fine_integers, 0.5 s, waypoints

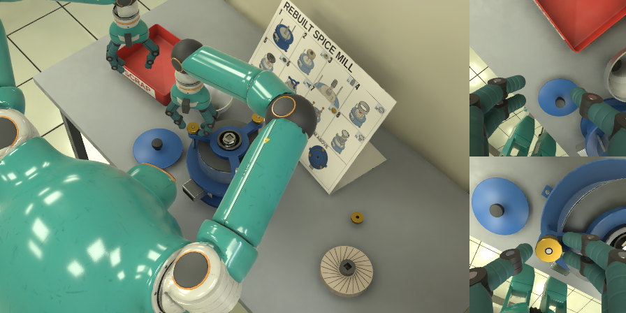R 398 100 171, -1 0 -100, 40 -92 -1, 32, tips 0 -25 145, 12 24 146, -12 24 146. L 441 318 203, 0 1 -100, 66 -75 -1, 48, tips 0 33 146, 12 -32 146, -12 -32 146. Base. Camera -293 -529 1382, 46 34 -82, 60 -80 1
39756,9985,17078,-30711,-6340,93,3224,0,-2523,14525,1151,2412,14632,-1152,2410,14618,44128,31764,20279,-29347,-10964,-54,4825,0,3342,14551,1152,-3193,14650,-1151,-3194,14618,0,0,0

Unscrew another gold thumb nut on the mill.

39719,9984,17098,-30591,-7052,149,2300,0,-1973,14525,1152,1876,14631,-1151,1918,14617,44113,31761,20311,-29349,-10965,-63,4876,0,3389,14556,1152,-3230,14656,-1152,-3231,14624,-9,8,0
